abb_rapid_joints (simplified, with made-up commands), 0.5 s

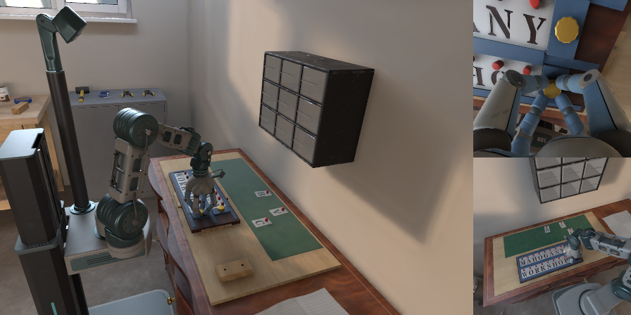R joints 82 -111 9 119 0 53 153, 368 -7 58, 0 0 -100, -56 -83 0, 22, tips 0 -20 158, 21 0 157, 0 20 157, -20 0 157. Torso joints 510. Base. Camera 90 -989 775, 36 83 -43, 93 -37 4
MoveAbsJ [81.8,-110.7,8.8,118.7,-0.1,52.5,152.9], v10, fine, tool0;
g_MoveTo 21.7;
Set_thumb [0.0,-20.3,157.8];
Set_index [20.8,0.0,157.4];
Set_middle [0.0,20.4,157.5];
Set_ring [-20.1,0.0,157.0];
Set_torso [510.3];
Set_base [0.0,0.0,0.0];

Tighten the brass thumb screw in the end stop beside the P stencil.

MoveAbsJ [79.4,-108.7,7.3,120.1,-0.2,52.6,137.0], v20, fine, tool0;
g_MoveTo 36.9;
Set_thumb [0.0,-28.3,157.9];
Set_index [27.8,0.0,157.6];
Set_middle [0.0,28.4,157.7];
Set_ring [-27.9,0.0,157.1];
